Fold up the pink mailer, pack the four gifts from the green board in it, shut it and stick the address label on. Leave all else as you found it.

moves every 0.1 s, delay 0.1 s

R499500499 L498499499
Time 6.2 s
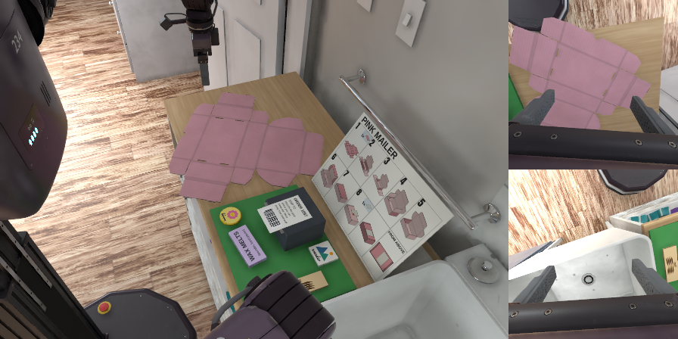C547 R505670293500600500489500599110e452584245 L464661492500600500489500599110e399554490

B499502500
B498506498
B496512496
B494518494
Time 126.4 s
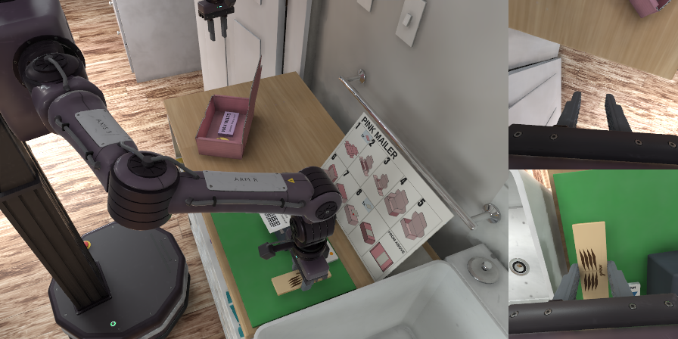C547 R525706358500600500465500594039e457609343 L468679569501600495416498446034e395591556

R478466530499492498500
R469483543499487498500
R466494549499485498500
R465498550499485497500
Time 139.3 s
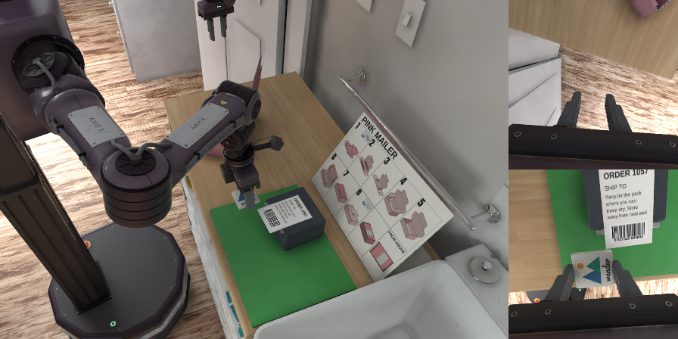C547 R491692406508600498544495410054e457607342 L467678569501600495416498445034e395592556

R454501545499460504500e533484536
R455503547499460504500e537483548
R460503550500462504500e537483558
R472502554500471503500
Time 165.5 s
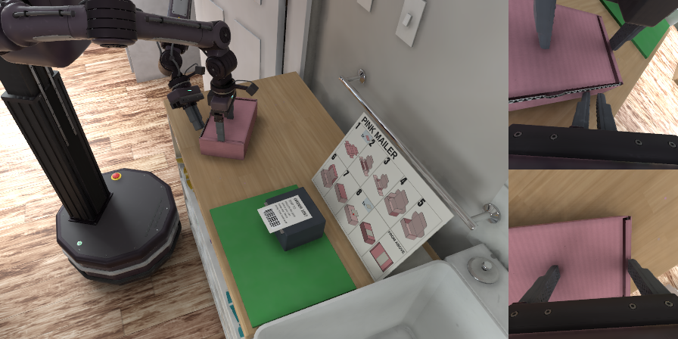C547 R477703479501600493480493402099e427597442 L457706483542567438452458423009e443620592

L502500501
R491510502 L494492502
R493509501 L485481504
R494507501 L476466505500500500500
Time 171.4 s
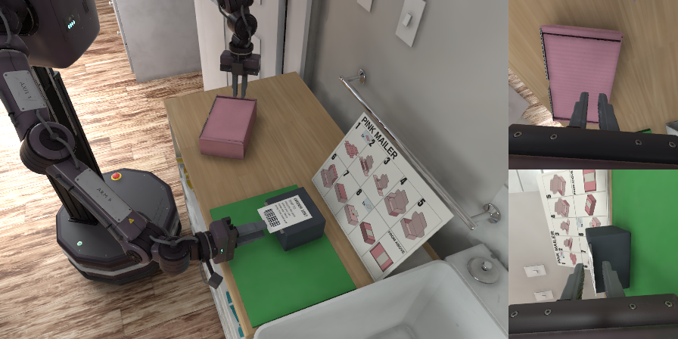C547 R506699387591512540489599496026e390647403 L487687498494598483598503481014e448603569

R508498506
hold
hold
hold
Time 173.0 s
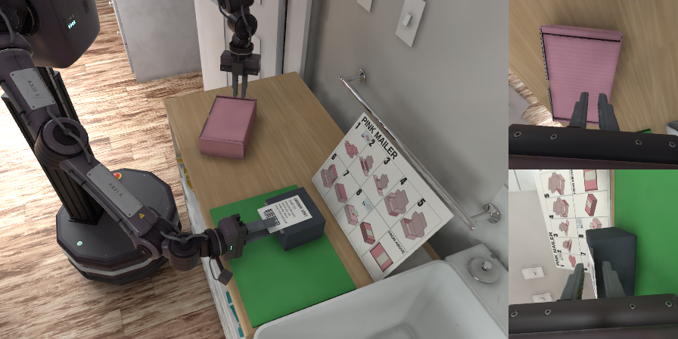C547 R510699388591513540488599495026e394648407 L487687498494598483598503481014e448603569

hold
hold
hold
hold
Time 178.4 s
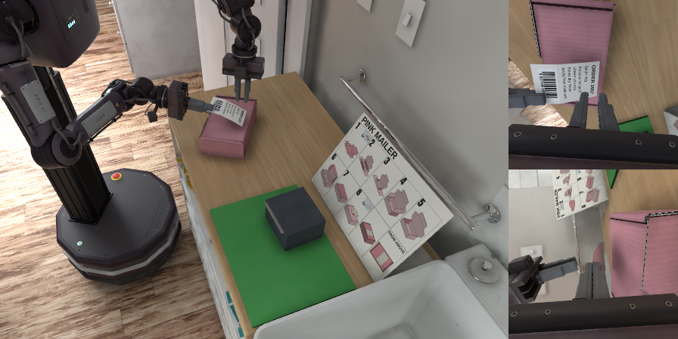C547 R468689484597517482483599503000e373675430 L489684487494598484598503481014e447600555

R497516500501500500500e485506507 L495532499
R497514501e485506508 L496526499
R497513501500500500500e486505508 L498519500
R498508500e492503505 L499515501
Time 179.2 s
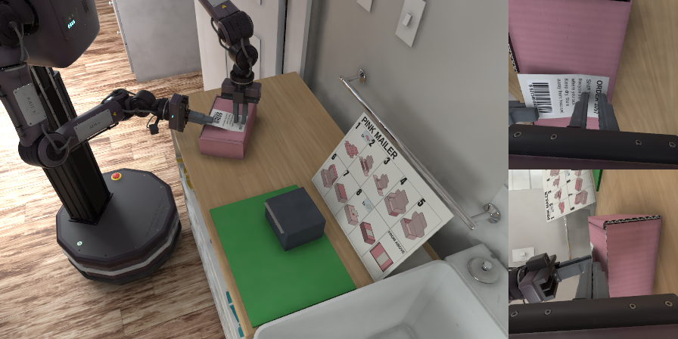C547 R467700484597517482483598503000e364679434 L488703486494598483598503481014e447610553

L499503501500500500500
R499499501500500500514
R499499501500500500509
Re495501503
hold
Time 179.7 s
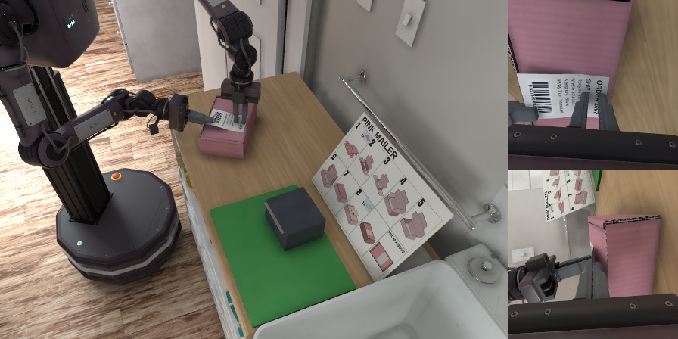C547 R467700484597517482483598503000e364679434 L488703486495598483598502481013e447610553

R498500501
hold
hold
hold
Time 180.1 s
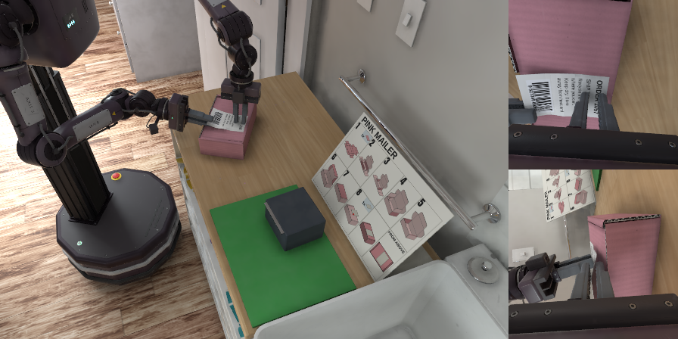C547 R467700484597517482483598503008e362679434 L488703486495598483598502481013e447610553

R498499500e495502503 L499504501
R493498503e491503505 L499506503
R485496506e485503507 L498508504
R474495507e473503509
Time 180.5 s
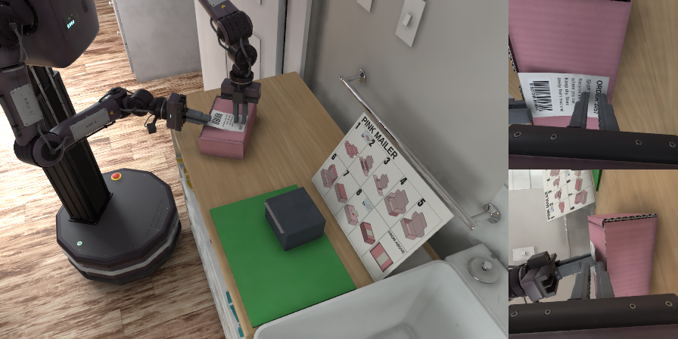C547 R464699485597517482483598503008e360680435 L488703486495598483598502481013e447610553

R467495505e463502509 L498507504
R473490492500500503500e463498499 L496499504
R484486477501500505500e473493486 L491490505
R490483472501500507500 L474487506
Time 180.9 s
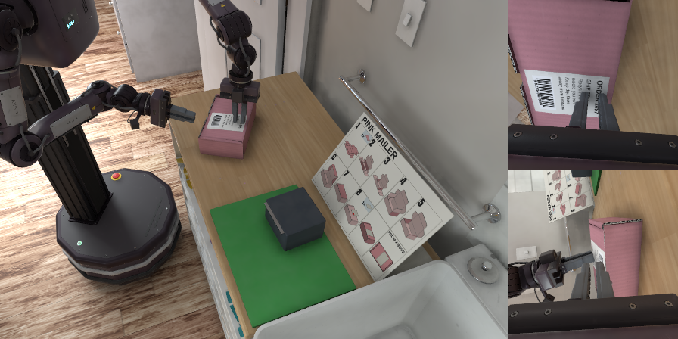C547 R453696483596521482479598504008e345680437 L487702487495598483598502481014e447610554

R490481474501500508500 L459492508
R491480478502500510500 L467503507
R492481482502501510500 L484511504
R496489489501501506500 L495514501
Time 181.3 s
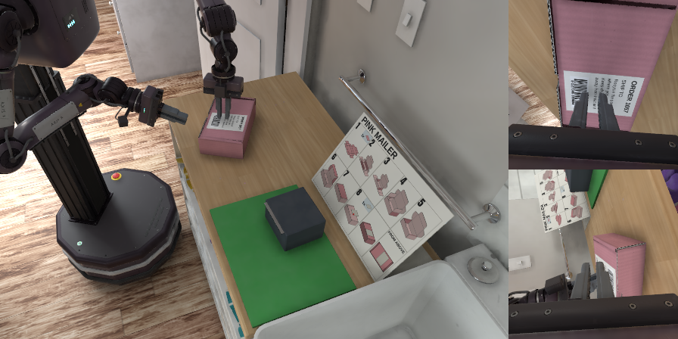C547 R449688473592534483466594506008e340676428 L474701490495598483598502481014e448609565

R499497496500500502500 L499512500
L499508501
L499506501
L499495501
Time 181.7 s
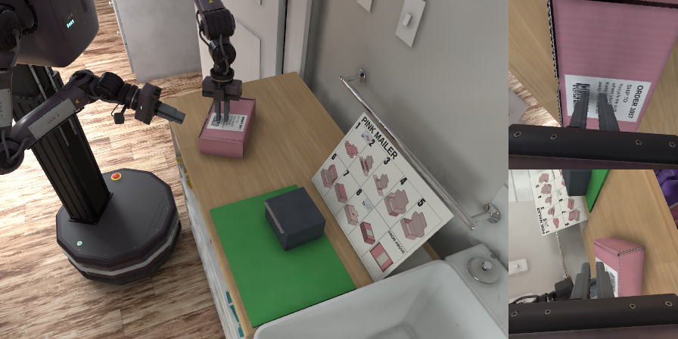C547 R448686471591538483463593507008e339675427 L474703490495598483598501481014e448611565

L499484501
L499483500
R498498502
hold
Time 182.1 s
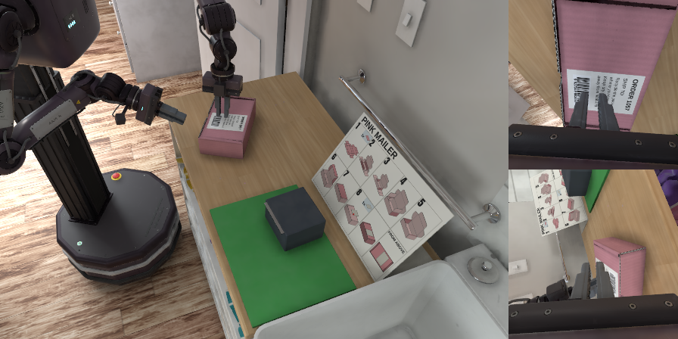C547 R449686471591538483463593507008e339675427 L474699490495598483598502481014e448608566

hold
hold
hold
R499500500
R499500500 L499499500
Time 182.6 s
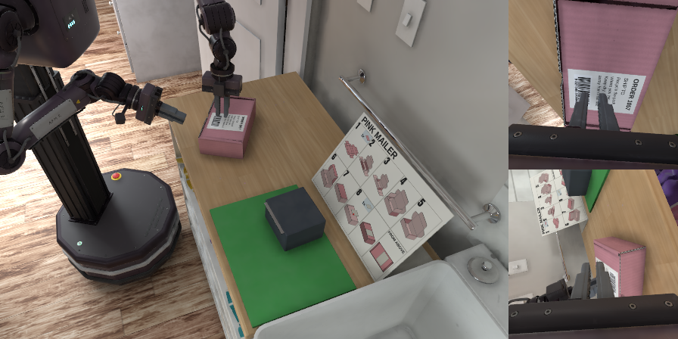C547 R449686471591538483463593507008e339676427 L474699490495598483598502481014e448608566

hold
hold
L500500501
hold
R498500493501500502540 L499491505500500500540
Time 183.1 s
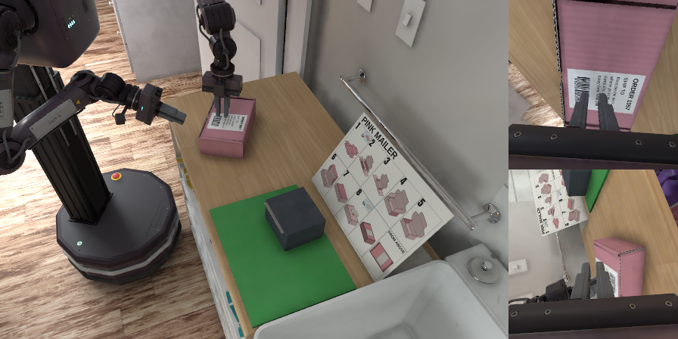C547 R449686471591538483463593507008e339675427 L474699490495598483598502481014e448608566

R495501479501500506540 L498474512500500500540e500484513
R492501470501500508540 L498464519500500500540e499479522
R491501467502500509540 L498465525500499500540e497481525
R493501474501500507539 L499471531500499500540e495480527
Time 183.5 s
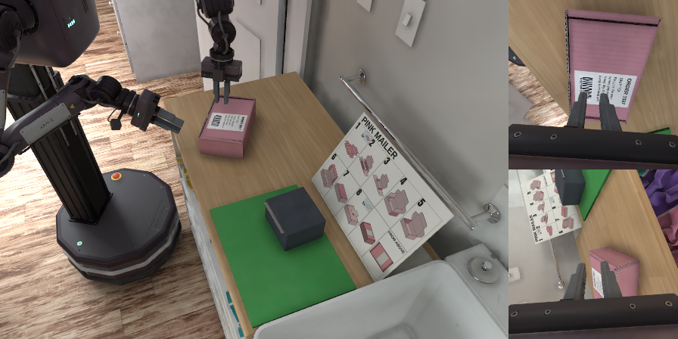C547 R447687461587546484455589508028e338671419 L474688496495598483598502481025e448603572

L500476536500500500528e492477530
R499499499500501501500 L500480540e490482533
L500482541e489488532
L500486531e491489522
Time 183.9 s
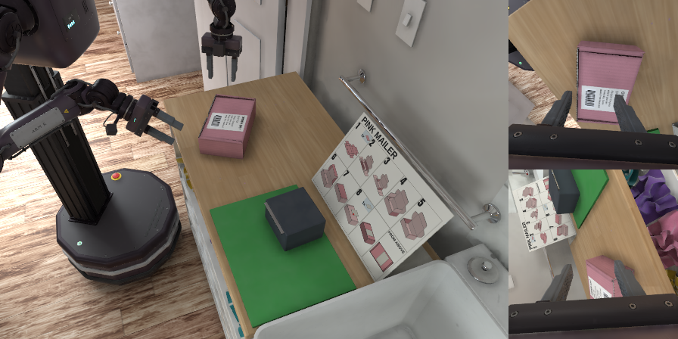C547 R446687456585551484450586510059e337666411 L474677511495598483598502482060e444594586

L499493514
L499498502
hold
R499500500
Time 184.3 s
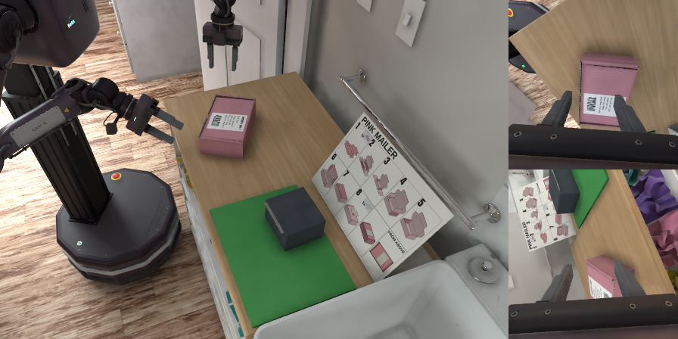C547 R446687456585550483450586509059e337666412 L474675517495598483598502482060e442591592

hold
hold
R498500501
hold
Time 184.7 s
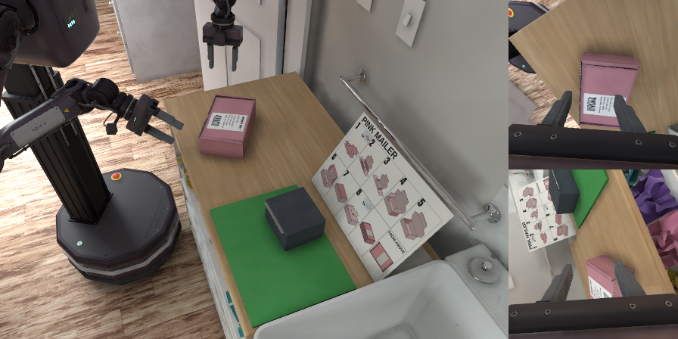C547 R446687456585550483450586509059e337666412 L474675517495598483598502482060e442591592

hold
hold
hold
hold
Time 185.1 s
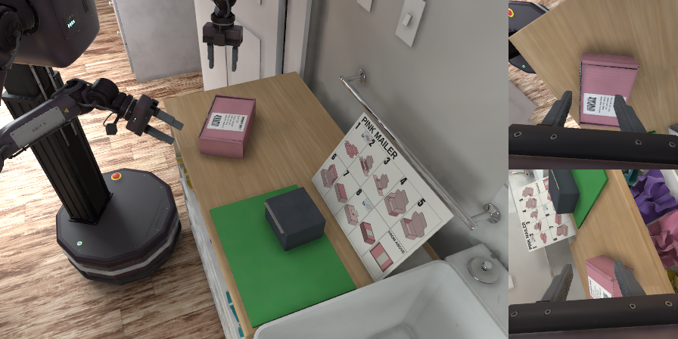C547 R446688456585550483450586509059e337666412 L474675517495598483598502482060e442591592

hold
hold
hold
hold
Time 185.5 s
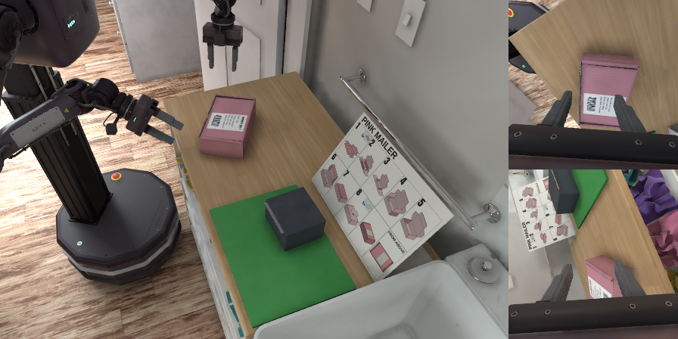C547 R446688456585550483450586509059e337666412 L474675517495598483598502482060e442591592

done
